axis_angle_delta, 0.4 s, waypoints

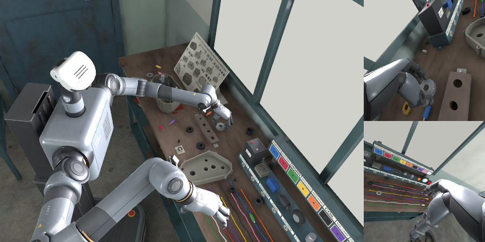R 518 -300 449, 0 0 -100, 100 0 0, 96, tips 17 -13 122, 29 106 123, 6 107 125, -18 107 121. L 628 402 52, 1 0 -100, -98 20 -1, 41, tips 16 -14 123, 26 -71 125, 6 -70 125, -13 -40 60. Base. Camera 451 -707 1303, -2 66 -75, 99 9 5

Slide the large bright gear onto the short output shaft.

right position: -0.2 0.0 0.1; rotation: -0.37 -0.93 0.05 0.1
left position: -7.6 4.5 4.8; rotation: 0.07 0.09 -0.99 2.7; gripper: 2.6; thumb: 0.1 -1.5 -0.2; index: -0.1 0.8 -0.2; middle: 0.0 0.5 -0.1; ring: 0.0 -0.1 -0.2
base: 0.0 0.0 0.0
